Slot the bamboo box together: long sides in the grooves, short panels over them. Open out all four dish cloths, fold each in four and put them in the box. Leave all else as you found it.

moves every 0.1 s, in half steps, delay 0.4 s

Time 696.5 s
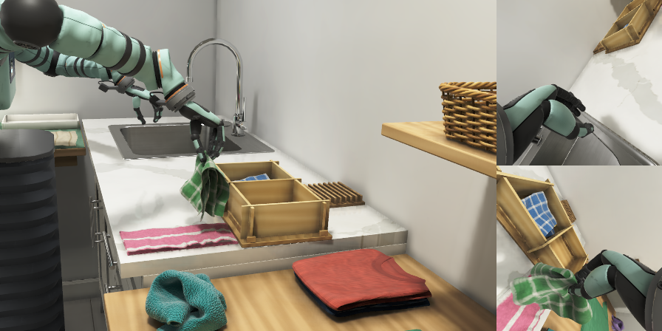C516 R484575519508595469596500527000t510529605i516541605m504543606e419508468 L426584657520598499402520505024t513479605i518443605m503442605e336548705

R528512510499500502500
R528512510499500502500
R530512511499502502500
R530512511499502502500
R530510511499500504500
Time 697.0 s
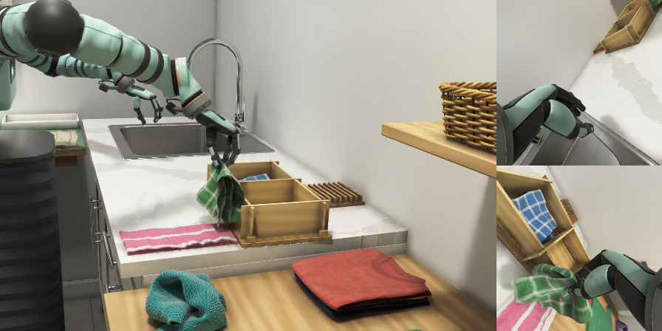C516 R493580522506595469597502526000t510529605i516541605m504543606e425512474 L426584657520598499402520505024t513479605i518443605m503442605e336548705

R530510511499502504500
R530510511499502504500
R530510511498502506500
R530510511498502506500
R532510512499502504500
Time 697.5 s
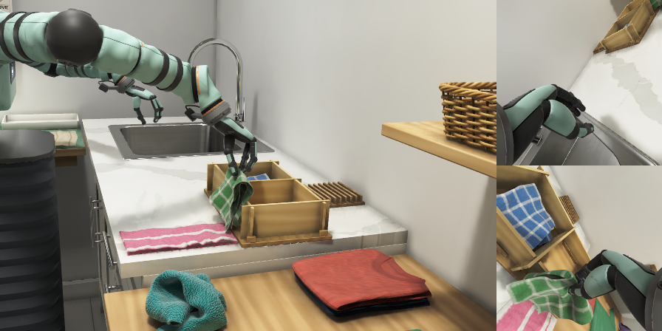C516 R502584525502595469597506525000t510529605i516541605m504543606e431517481 L426584657520598499402520505024t513479605i518443605m503442605e336548705

R530508511499502504500
R522506509
R515504506499500502500
R508500502
hold
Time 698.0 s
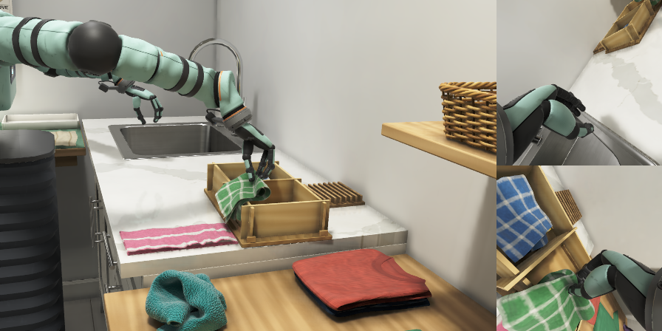C516 R511588528496595468597512522000t510529605i516541605m504543606e437521491 L426584657520598499402520505024t513479605i518443605m503442605e336548705

hold
hold
hold
hold
hold
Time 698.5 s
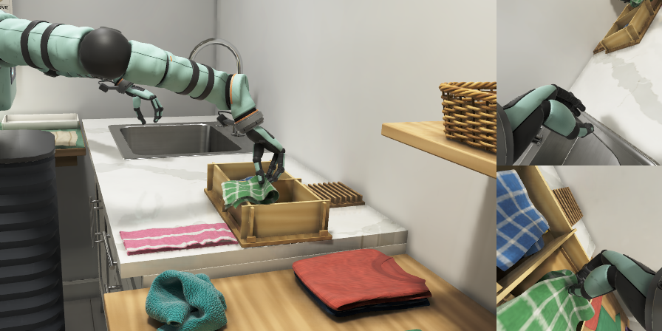C516 R514589529494594467597514522000t510529605i516541605m504543606e438522494 L426584657520598499402520505024t513479605i518443605m503442605e336548705

hold
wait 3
R502500501
R510504503
R517508505502500501500
R521512506
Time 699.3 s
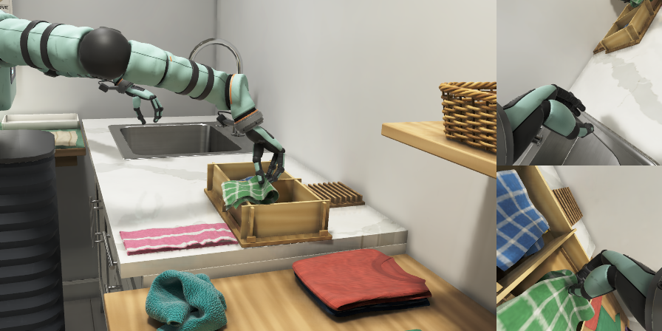C516 R514589529494594467597513522000t510529605i516541605m504543606e438522494 L426584657520598499402520505024t513479605i518443605m503442605e336548705

R521512506502500501500
R521512506502500499500
R520512504502500499500
R517514505502500499500
R510516503503500497500
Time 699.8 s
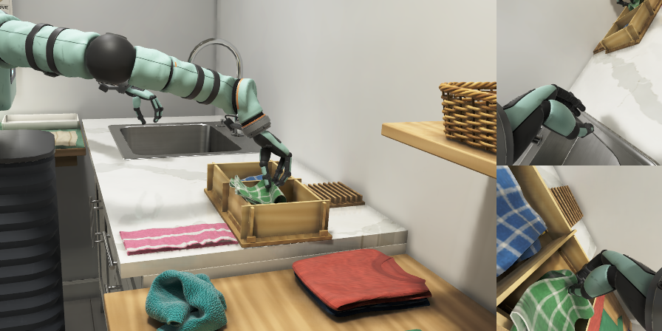C516 R519593530493595468596514522000t510529605i516541605m504543606e440526500 L426584657520598499402520505024t513479605i518443605m503442605e336548705

R504520501
R500520500502498494500
R498520499502498492500
R496520499502498492500
R496518499502498494500
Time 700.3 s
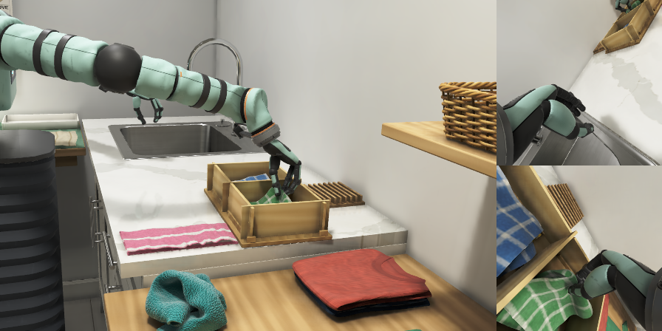C516 R524598532495595471597512523000t510529605i516541605m504543606e441531505 L426584657520598499402520505024t513479605i518443605m503442605e336548705

R496512499502498494500
R496508499
R496504499
hold
hold
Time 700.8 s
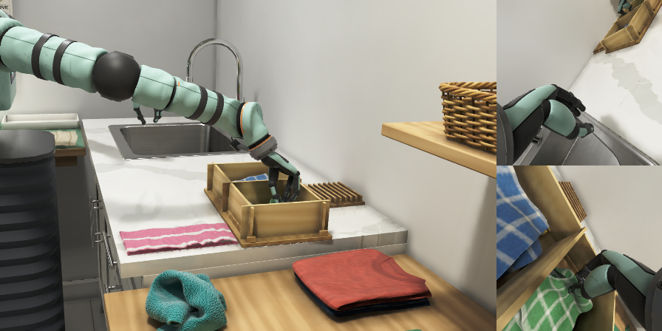C516 R524604532501596472597506525000t510529605i516541605m504543606e440534504 L426584657520598499402520505024t513479605i518443605m503442605e336548705

hold
R496496499t504517495i500493497m499495498
R496496499501500498500t503508497i501500499m499501499
R494496498t503499499i501509501m499508500
Rt502495499i501514501m500510499
R494498498501500498500t502494500i501511500m500509500
R494498498i500505499m500505500
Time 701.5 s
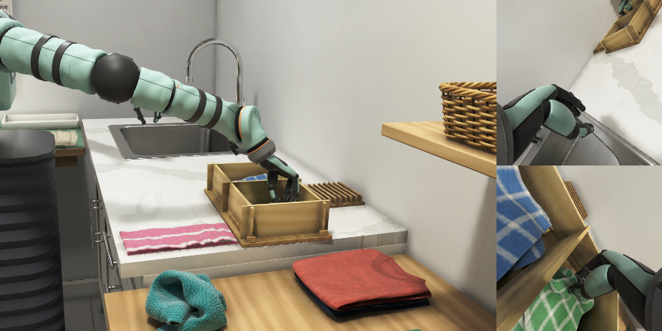C516 R524605532502596472597505525000t510529605i517542605m504543606e440534503 L426584657520598499402520505024t513479605i518443605m503442605e336548705

R494498498501498498500t500498500m500501500
hold
hold
hold
R498492499
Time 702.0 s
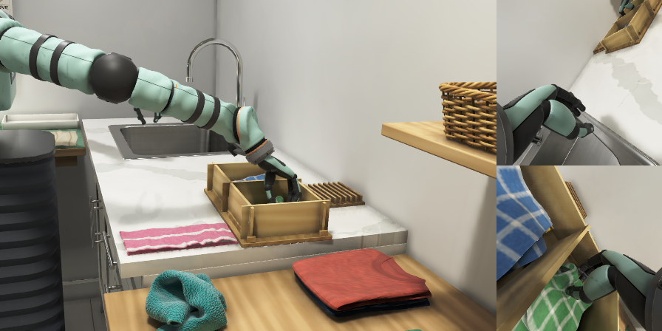C516 R523605531503596473597504525017t513525604i518554605m503554605e439534501 L426584657520598499402520505024t513479605i518443605m503442605e336548705

R498488499e503490505
R498486499
R496484499
R496482499
R496478501502500501500
R496472501504500501500
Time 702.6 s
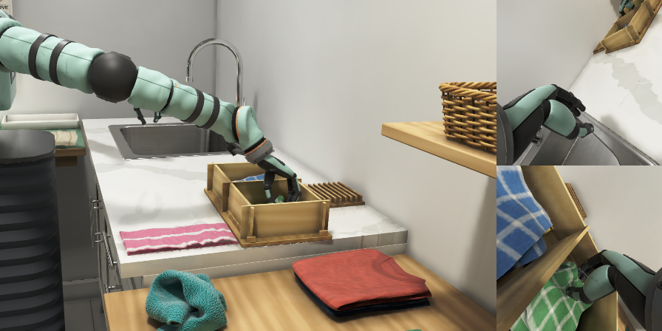C516 R523604531504596473597503526017t512525604i518554605m503554605e440532501 L426584657520598499402520505024t513479605i518443605m503442605e336548705

R496466501506500500500
R496464501506500500500
R496466501506500500500
R496472501506500500500
R496480501
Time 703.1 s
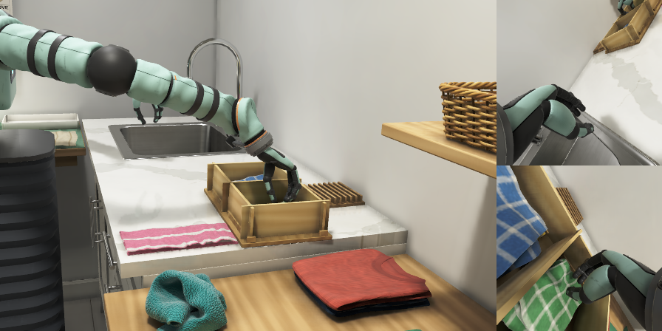C516 R522598531504597475597503526017t512525604i518554605m503554605e439529498 L426584657520598499402520505024t513479605i518443605m503442605e336548705

R496488499502500501500
hold
hold
R490488497502500501500t500497500i500503500m500504500
R481478492504498499500t500491500i500509500m500509500
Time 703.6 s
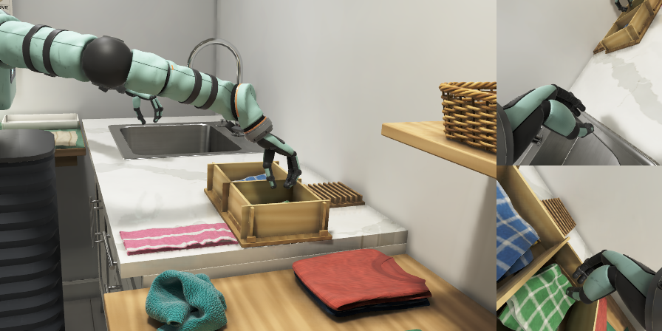C516 R522592532504598479597502526017t512525604i518554605m503554605e438526495 L426584657520598499402520505024t513479605i518443605m503442605e336548705

R473468484508498500500t500492500
R464464479510498501500
R452472471510498501500
R442482464508498502500
R435490458507498504500
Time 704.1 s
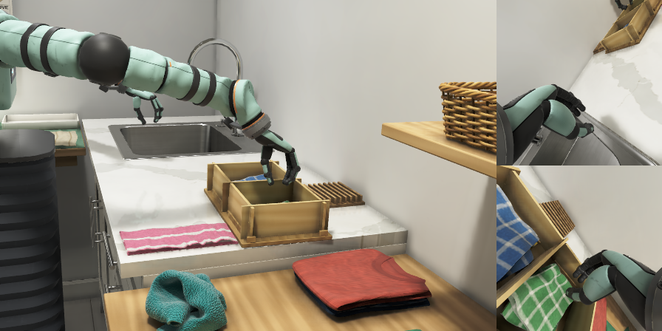C516 R520589531504598482596501527027t512520604i518559605m503559605e436523490 L426584657520598499402520505024t513479605i518443605m503442605e336548705

R430496454507498504500
R428498454508498502500
R428498454506500502500
R430502454505500504500
R434508455505498504500
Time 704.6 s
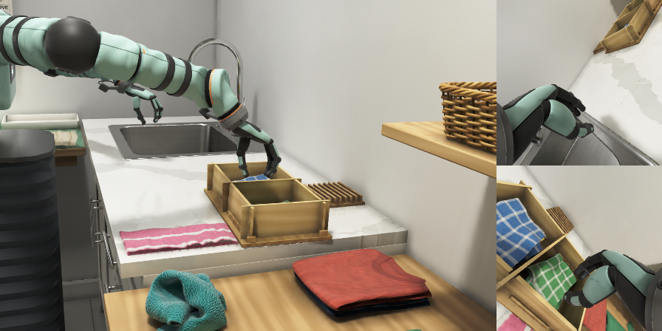C516 R505584522503599490596500529034t512516604i518563605m503563605e425516473 L426584657520598499402520505024t513479605i518443605m503442605e336548705

R438514457503498503500
R439522459503498503500
R441524460504498501500
R443524460504498501500
R441524460
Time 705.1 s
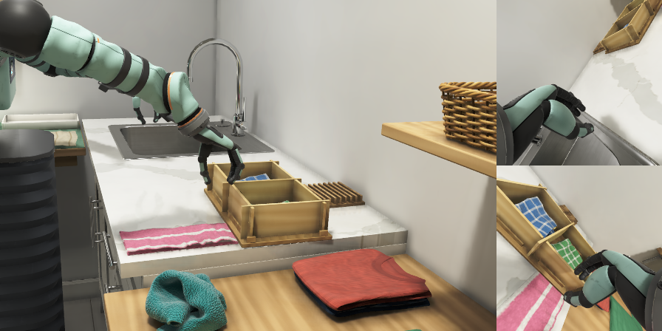C516 R486585510502600495595499530034t512516604i518563605m503563605e410509461 L426584657520598499402520505024t513479605i518443605m503442605e336548705

R440524462502498501500
R440524462502498501500
R442526462503498503500
R446526465
R453524467
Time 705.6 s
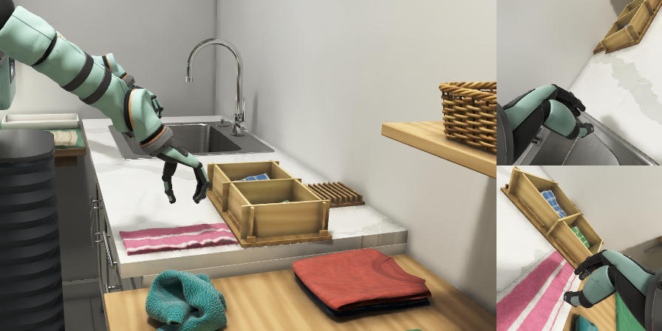C516 R470593499501600498595499531034t512516604i518563605m503563605e400503457 L426584656520598499402520505024t513479605i518443605m503442605e336548705

R465526477
R477524487
R486518492
R489512495
R492506498
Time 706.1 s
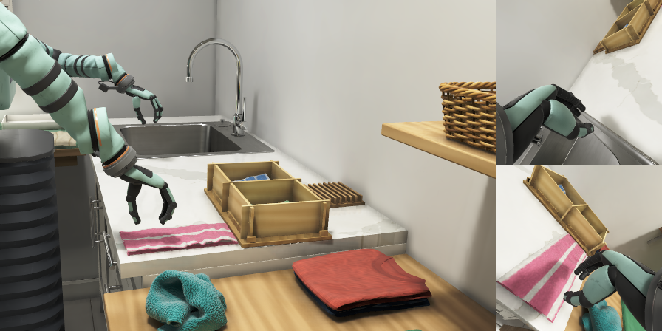C516 R456600490500600500595500532034t512516604i518563605m503563605e395501455 L426584657520598499402520505024t513479605i518443605m503442605e336548705

hold
hold
hold
R500500500
R500506500
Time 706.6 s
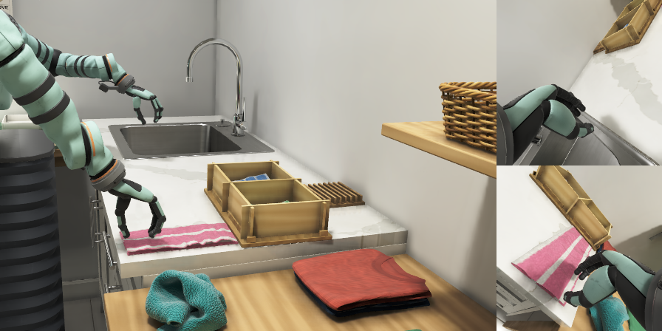C516 R453605488500600500595500532034t512516604i518563605m503563605e396502455 L426584657520598499402520505024t513479605i518443605m503442605e336548705

R502510501
R502514501
R502512501
R500508500
R498506501
R498506501
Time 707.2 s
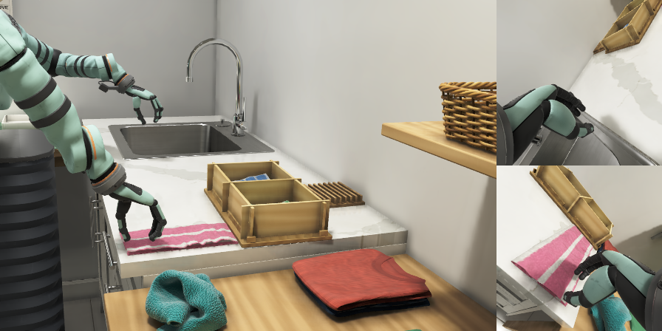C516 R454607488500600500595500532034t512516604i518563605m503563605e397505455 L426584657520598499402520505024t513479605i518443605m503442605e336548705

R498504499
R498502499
hold
hold
hold
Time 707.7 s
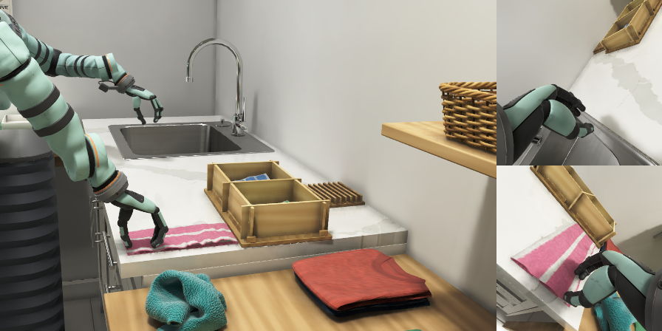C516 R454611488500600500595500532034t512516604i518563605m503563605e398507455 L426584657520598499402520505024t513479605i518443605m503442605e336548705

Rt500505500i500496500m500495500
hold
Rt500505500m500495500
Rt500504500i500497500m500495500
Rt500504500i500497500m500495500
Rt500504500i500497500m500495500
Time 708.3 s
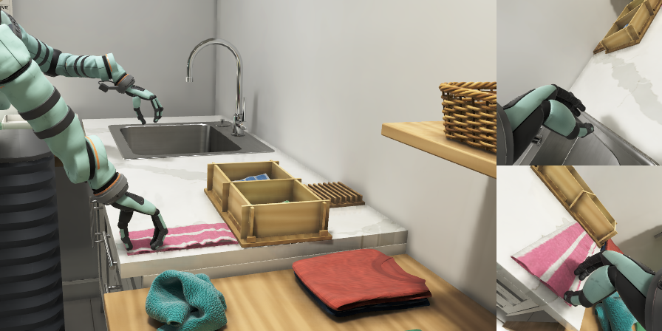C516 R454611488500600500595500532028t512519604i518560605m503559605e398507455 L426584657520598499402520505024t513479605i518443605m503442605e336548705

Rt500504500i500497500m500495500
Rt500504500i500497500m500495500
Rt500504500i500497500m500495500
Rt500504500i500496500m500495500
Rt500504500m500495500
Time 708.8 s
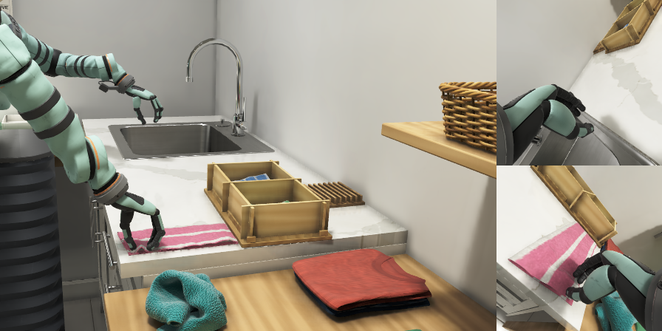C516 R454611488500600500595500532016t513525604i517556605m503552605e398507455 L426584657520598499402520505024t513479605i518443605m503442605e336548705

Rt500504500i500496500m500495500
Rt500504500i500496500m500494500
Rt500504500i500496500m500494500
Rt500505500i500496500m500495499
Rt500505500i500496500
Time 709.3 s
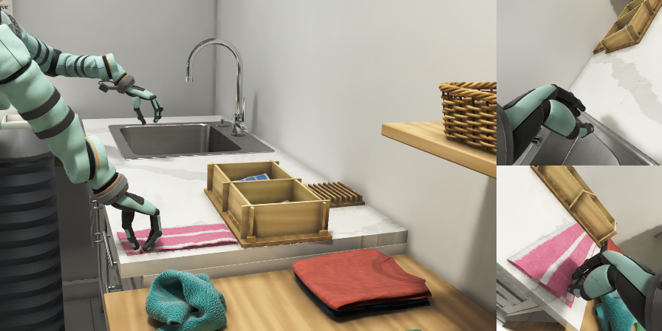C516 R454611488500600500595500532005t513531604i517551605m503545606e398507455 L426584657520598499402520505024t513479605i518443605m503442605e336548705

Rt500507499i500495500
Rt500506499i500495500
Rt500503499i500494499
Ri500493498
Rt500508498i500496499
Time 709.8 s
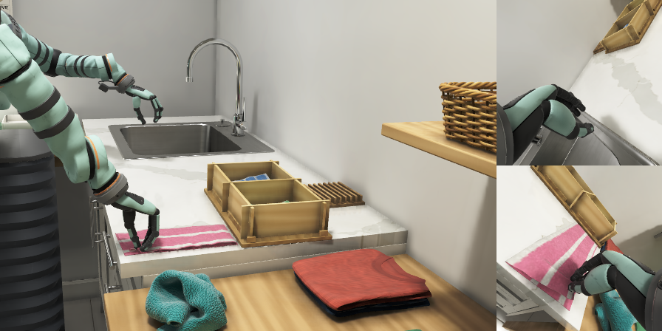C516 R454611488500600500595500532000t513533606i518546606m503541606e398507455 L426584657520598499402520505024t513479605i518443605m503442605e336548705

Rt500513496i499494498m501496498
Rt500516495i499492497m501495498
hold
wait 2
R498494501m501495497
R498490501
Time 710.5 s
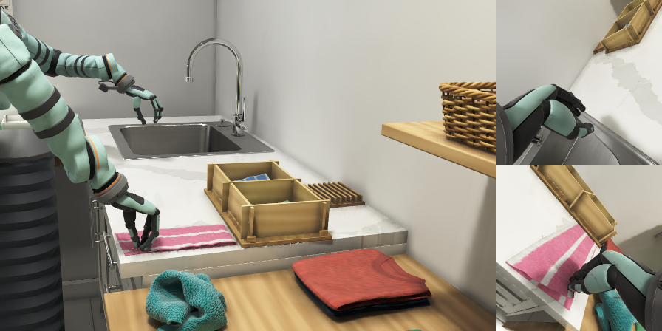C516 R454611488500600500595500532000t514534606i519544606m503540606e398507455 L426584657520598499402520505024t513479605i518443605m503442605e336548705

R498486501
R498484501
R497480503
R496478505
R496476507
R497474510
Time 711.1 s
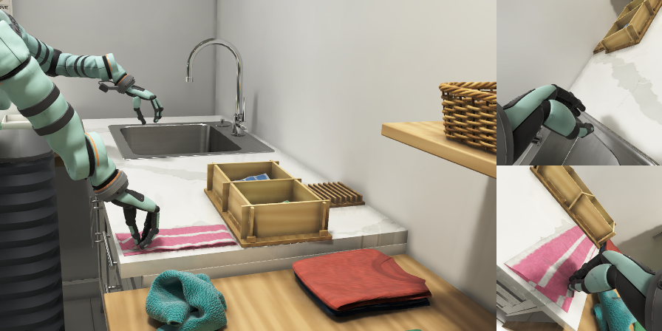C516 R454609488500600500595500532000t514534606i519544606m504540606e398506455 L426584656520598499402520505024t513479605i518443605m503442605e336548705

R498478508
R498484506
R497490503
hold
R498496499
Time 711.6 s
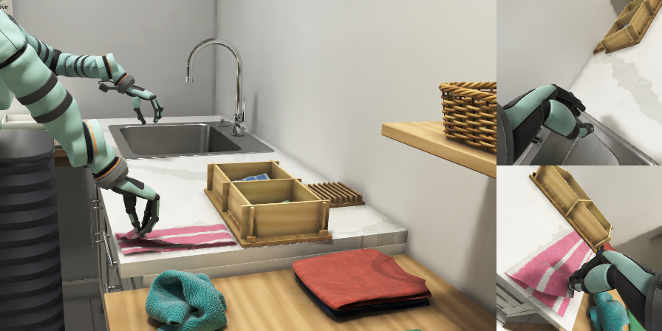C516 R454603490500600500595500532000t514534606i519544606m504540606e396502455 L426584657520598499402520505024t513479605i518443605m503442605e336548705

hold
hold
R497490503
R498480508502500499500
R498470514
R497464518501498498500
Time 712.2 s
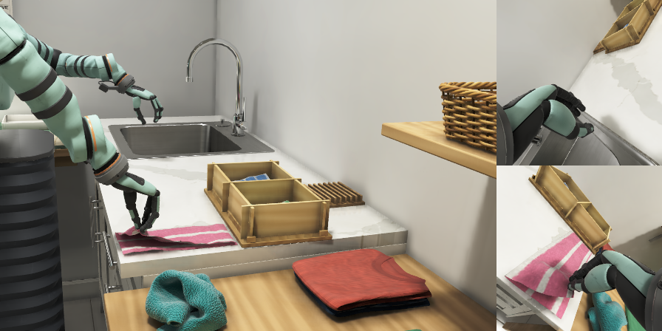C516 R454602490500600500595500532000t514534606i519544606m504540606e395501455 L426584657520598499402520505024t513479605i518443605m503442605e336548705

R497462518
R497462518501500498500
R496462520
R497462518501500498500
R497462518e485488500
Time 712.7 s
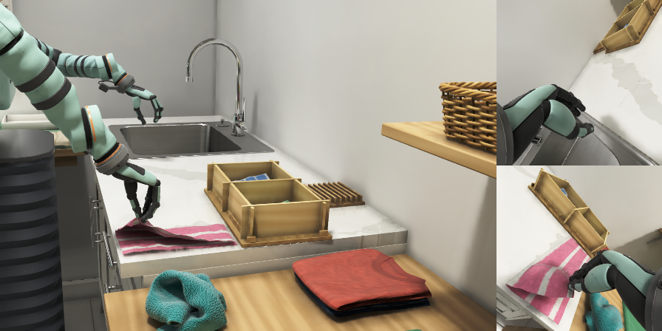C516 R454596493501600501594499533000t514534606i519544606m504540606e393497456 L426584657520598499402520505024t513479605i518443605m503442605e336548705

R499462518501500498500
R498458520
R498456522503500497500
R498454527
R500452527501498496500
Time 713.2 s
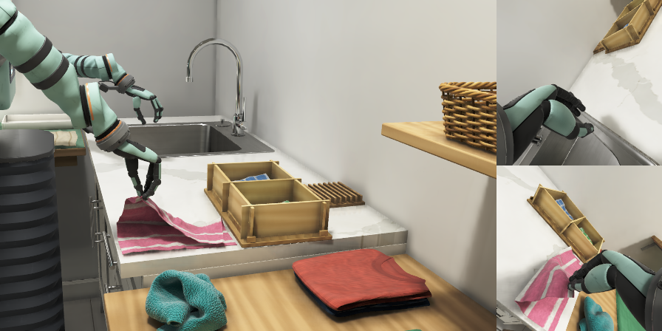C516 R454586499503600501594497533000t514534606i519544606m504540606e389493456 L426584657520598499402520505024t513479605i518443605m503442605e336548705

R501452525501498496500
R500452527501498496500
R500452527501500496500
R498452527503500497500
R499452525503498497500
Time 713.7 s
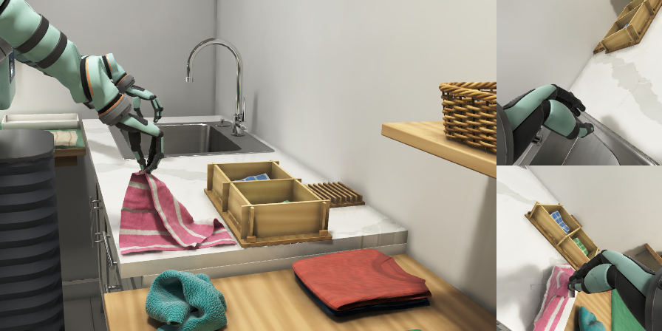C516 R455575505505600502594494533000t514534606i519544606m504540606e386488457 L426584657520598499402520505024t513479605i518443605m503442605e336548705

R500452527501498496500 L498496501498500499500
R499452531501498496500 L501492502494500500500
R499454533501498496500 L505486506489498503500
R500454535503498497500 L508484509487498502500
R499454537503498497500 L510482509485498502500
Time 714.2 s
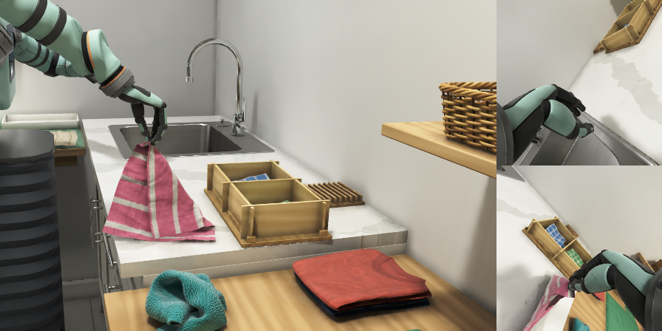C516 R456562513508600503594491534000t514534606i519544606m504540606e383485458 L426584657520598498402520505024t513479605i518443605m503442605e336548705

R499456537501498496500 L510480509484498504500
R499456537501498496500 L508480509484498504500
R499456537503496497500 L508482509483496501500
R499454537 L508480509483496501500
R497454537501498496500 L507480511484498504500
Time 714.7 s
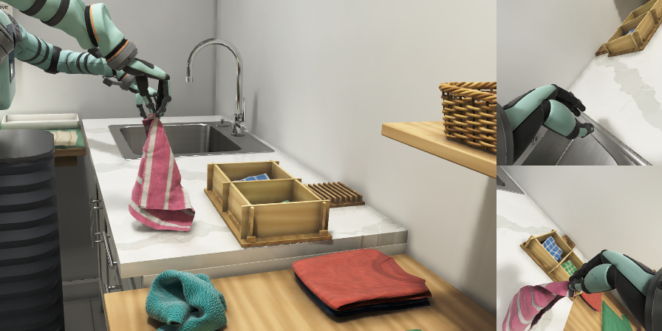C516 R456550522512599505593488536000t514534606i519544606m504540606e385485458 L429581658518598487402518501024t513479605i518443605m503442605e336544706

R497456537501498496500 L509482511484498504500
R498460541501496496500 L510484509483496501500
R497464545 L512484508481498501500
R495472551502498499500 L514486508477498501500
R493482558503496497500e575544528 L516488509473498500500
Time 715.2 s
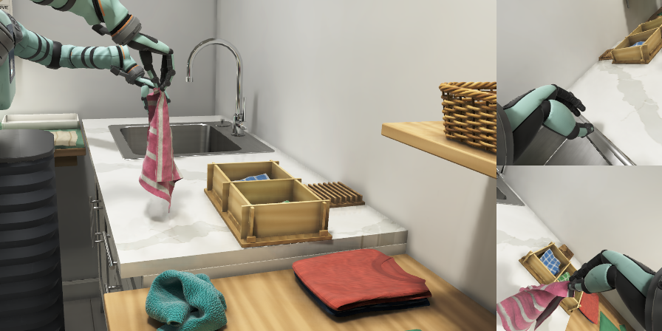C516 R457538533514599506591484538000t514534606i519544606m504540606e392490458 L431576660515595473401514496024t513479605i518443605m503442605e337540707

R490486564e578538540 L518490509471498500500
R489486566501496498500e577532550 L517492511469498499500
R490488564501496498500 L516492511469498499500
R490488564501496498500 L516490509471498500500
R490488564501496498500 L517490507471498500500
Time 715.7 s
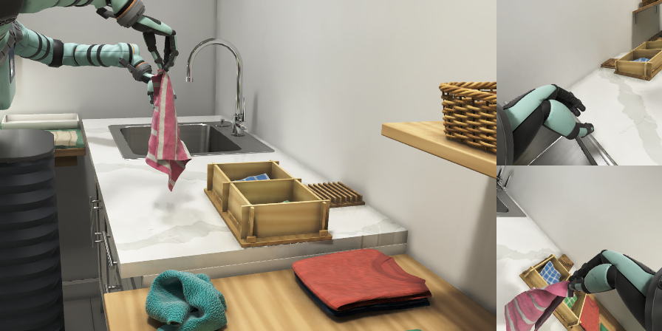C516 R457531547516598508590482540000t514534606i519544606m504540606e412502464 L436573662514587453401511491024t513479605i518443605m503442605e338541707

R490486562502496499500 L519492508469498499500
R488486561502496499500 L519492508471498500500
R488488561501496498500 L517490507471498500500
R490488562501496498500 L517492505471498500500
R493488560502496499500 L517494505471498498500
